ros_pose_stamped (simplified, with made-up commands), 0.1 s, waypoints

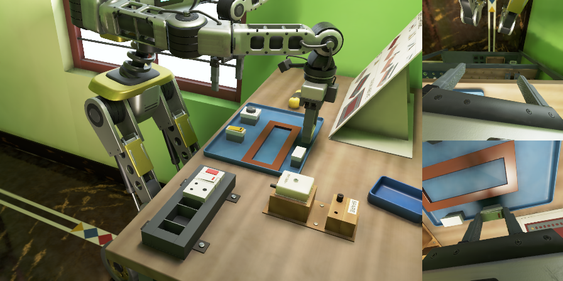R 590 -39 51, 0 0 -100, -21 98 0, 44. L 280 60 56, 0 0 -100, 0 100 0, 110. Camera 870 -801 470, -51 69 -51, 79 61 2
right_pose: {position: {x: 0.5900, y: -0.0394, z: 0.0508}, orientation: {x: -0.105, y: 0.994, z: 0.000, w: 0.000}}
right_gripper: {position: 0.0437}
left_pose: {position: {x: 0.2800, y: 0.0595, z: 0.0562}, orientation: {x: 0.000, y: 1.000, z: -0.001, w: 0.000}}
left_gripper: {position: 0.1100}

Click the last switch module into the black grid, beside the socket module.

right_pose: {position: {x: 0.5901, y: -0.0394, z: 0.0688}, orientation: {x: -0.100, y: 0.995, z: -0.002, w: -0.001}}
right_gripper: {position: 0.0338}
left_pose: {position: {x: 0.2801, y: 0.0591, z: 0.0557}, orientation: {x: 0.000, y: 1.000, z: -0.001, w: 0.001}}
